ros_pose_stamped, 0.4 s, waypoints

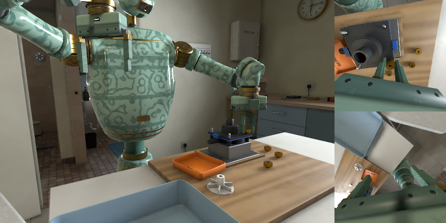R 413 -190 337, 0 0 -100, -64 -77 0, 110. L 437 289 118, 0 -1 -100, 33 94 0, 24. Base. Camera 946 -285 309, -88 44 -17, 45 89 -2
right_pose: {position: {x: 0.4129, y: -0.1903, z: 0.3369}, orientation: {x: 0.940, y: -0.341, z: 0.002, w: 0.001}}
right_gripper: {position: 0.1100}
left_pose: {position: {x: 0.4368, y: 0.2890, z: 0.1175}, orientation: {x: 0.168, y: 0.986, z: -0.003, w: 0.002}}
left_gripper: {position: 0.0239}
base: {forward: 0.0000, left: 0.0000, turn_left: 0.000}

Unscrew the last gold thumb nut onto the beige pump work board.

right_pose: {position: {x: 0.4137, y: -0.1900, z: 0.3372}, orientation: {x: 0.941, y: -0.340, z: 0.002, w: 0.002}}
left_pose: {position: {x: 0.4381, y: 0.2888, z: 0.1176}, orientation: {x: -0.273, y: 0.962, z: -0.004, w: 0.001}}
left_gripper: {position: 0.0169}
base: {forward: 0.0002, left: 0.0001, turn_left: 0.000}
